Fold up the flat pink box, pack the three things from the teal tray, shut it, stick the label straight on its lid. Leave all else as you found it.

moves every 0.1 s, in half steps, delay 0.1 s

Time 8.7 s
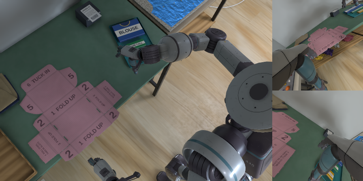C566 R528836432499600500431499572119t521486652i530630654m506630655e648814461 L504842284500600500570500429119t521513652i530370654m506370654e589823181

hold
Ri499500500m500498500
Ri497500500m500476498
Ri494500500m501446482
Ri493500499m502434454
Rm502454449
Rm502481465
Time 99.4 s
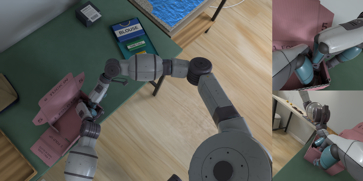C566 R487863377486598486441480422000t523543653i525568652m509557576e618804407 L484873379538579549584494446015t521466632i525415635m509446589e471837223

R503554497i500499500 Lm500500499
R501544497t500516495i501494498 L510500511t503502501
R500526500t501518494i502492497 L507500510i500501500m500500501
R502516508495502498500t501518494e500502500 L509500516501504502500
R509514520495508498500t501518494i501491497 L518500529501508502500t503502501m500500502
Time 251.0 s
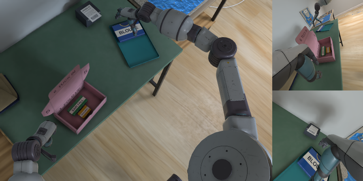C566 R528845504500600499438500579119t521479647i530638649m505639650e637772416 L441826322500600501481501402013t521465653i523418655m508446593e451775185

R516506568502536499500
hold
hold
R499498498
R501506497
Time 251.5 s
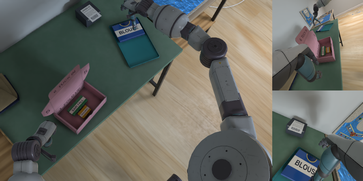C566 R531845515500600499457500590119t521479647i530638649m505639650e626772415 L441826322500600501481501402013t521465653i523418655m508446593e451775185

R502538486
R505568473
R507578472
R506566480500502500500
R501556488e497518497
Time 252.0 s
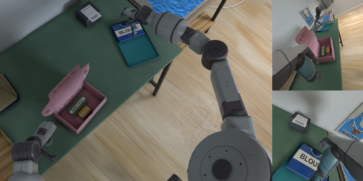C566 R532859511500600500457500590119t521479647i530638649m505639650e629777415 L441826322500600501481501402013t521465653i523418655m508446593e451775185

R498546492
R505526487
R512508479
R515498475
R512500474
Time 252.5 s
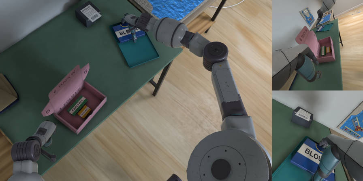C566 R534867507500600500457500590119t521479647i530638649m505639650e632780415 L441826322500600501481501402013t521465653i523418655m508446593e451775185

R506508484
R500516496
hold
R501504502
hold
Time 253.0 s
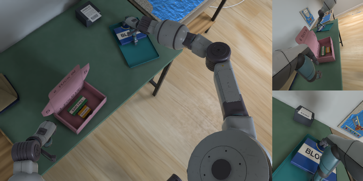C566 R535869504500600500457500590119t521479647i530638649m505639650e635780415 L441827322500600501481501402013t521465653i523418655m508446593e451775185

hold
R500500500
hold
Rt500503502i500496502m500495502
Rt500505503i500494503m500494503
Ri500496502m500494503
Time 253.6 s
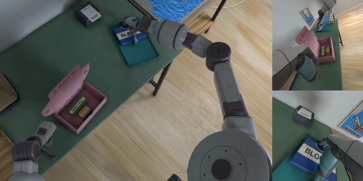C566 R535869504500600500457500590119t521480648i530636650m505637651e635780415 L441826322500600501481501402013t521465653i523418655m508446593e451775185

Rt500504503i500501500m500494503
Rt500504502i500502499m500494502
Rt500504502i500502499m500493502
Rt500505502m500493501
Rt500505502
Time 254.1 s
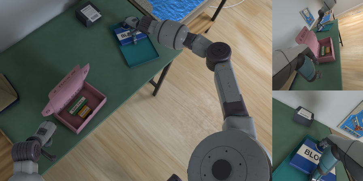C566 R535868504500600501457499590119t521486652i530636650m505633654e636780415 L441826322500600501481501402013t521465653i523418655m508446593e451775185

Ri500496501m500498500
Rt500516504i500489504m500494501
Rt500527505i499482505m500489502
Rt500531505i499481505m501486502
Rt500532504i499480505m501484502
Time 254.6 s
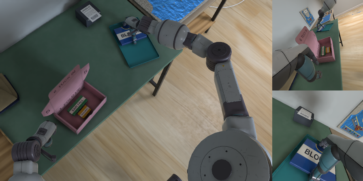C566 R535868504500600500457500590119t521490653i530632652m505632654e636780415 L441826322500600501481501402013t521465653i523418655m508446593e451775185

Ri500479505
hold
hold
R494466487
R487432471497496499500e522460505
R472432440500490500500e528458504
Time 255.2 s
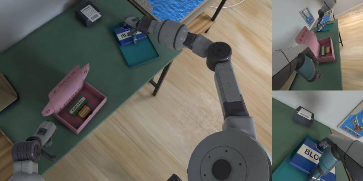C566 R535866503500600500457500590119t521490653i530631652m506631654e637779415 L441827322500600501481501402013t521465653i523418655m508446593e451775185

R465464406500484500500e529476502
R462490390499480498500e529490500
R460500391497478499500e520494500
R461506388497478499500e515498500
R460502389498478501500e511498499
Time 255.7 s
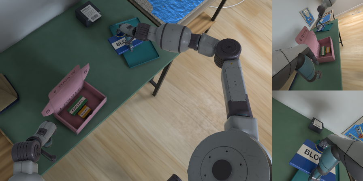C566 R526858479500600501444500583119t521490653i530631652m506631654e644773416 L441827322500600501481501402013t521465653i523418655m508446593e451775185

R461504386498478501500e500502500
R461502388498480501500e496504500
R461502388498480501500e489504501
R461506388497478499500t501532505i499481505m500485502e483502501
R460504389497478499500e480502500
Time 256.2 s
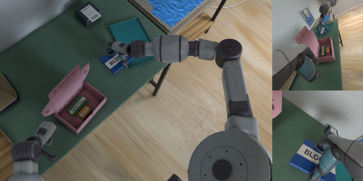C566 R515859449500600501429499571119t521490653i530631652m506631654e645773416 L441826322500600501481501402013t521465653i523418655m508446593e451775185

R462510394498480501500e476508500
R471524419498486501500e478514499
R481536449499492498500e479520498
R488542475e481522498
R494546487e488522497
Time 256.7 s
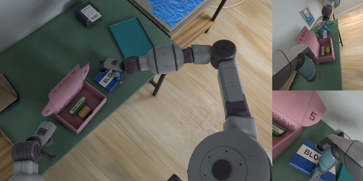C566 R507863425500600501419500559119t521489653i530631653m506631654e639776415 L441826322500600501481501402013t521465653i523418655m508446593e451775185

R497528495498500501500e495512498
R499508498
hold
hold
R500506500t500524504i499486503m500489501
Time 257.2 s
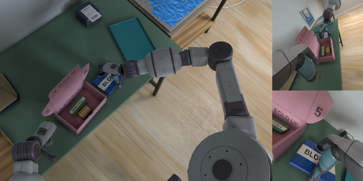C566 R506869423500600500419500559119t521489653i530632652m505631654e637779415 L441826322500600501481501402013t521465653i523418655m508446593e451775185

Rt500508502i500495501m500496500
Rt500499500i500501500m500501500
R500504500499500498500i500501500m500501500
Ri500501500m500501500
Rt501500500i500500499m500501499
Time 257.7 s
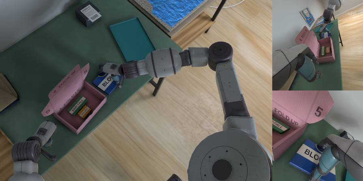C566 R506869423499600501419499559119t521487652i530634652m505632654e637779415 L441826322500600501481501402013t521465653i523418655m508446593e451775185

Rt500498499i500502498m500503498
Rt500492496i500507495m500507496
Rt499488494i500508495m501509495
Rt500493496i500505497m501506496
Ri500501500m500500499
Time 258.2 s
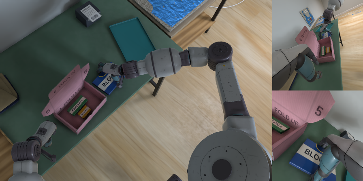C566 R506870423500600500419500559119t521478648i530641647m506640649e637779415 L441826322500600501481501402013t521465653i523418655m508446593e451775185

Rt500501501i500498502m500497502
Rt500501500i500497502
Rt500501500i500497502m500499501
hold
R500494500
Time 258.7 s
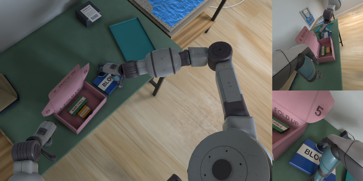C566 R506870423500600500419500559119t522478647i530638649m506638650e637779415 L441826322500600501481501402013t521465653i523418655m508446593e451775185

R500464500
R501430502
R506414504e518456505
R514416507e524454504
R525422517e534460502
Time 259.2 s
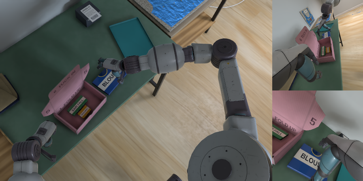C566 R507855424500600500419500559119t521478647i530638649m506638650e640774416 L441826322500600501481501402013t521465653i523418655m508446593e451775185

R538428524e544468500
R545432530e552468498
R544438528e549472497
R525462517e530482497
R509488505
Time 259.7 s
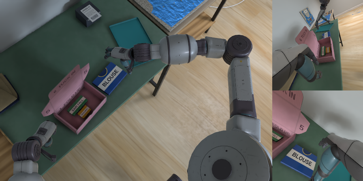C566 R517836430500600500419500559119t521478647i530638649m506638650e652764416 L441826322500600501481501402013t521465653i523418655m508446593e451775185

hold
hold
R498500501 Lt500501500
Lt518494501i500490501m500501506
Lt548473491i499457497m498488537
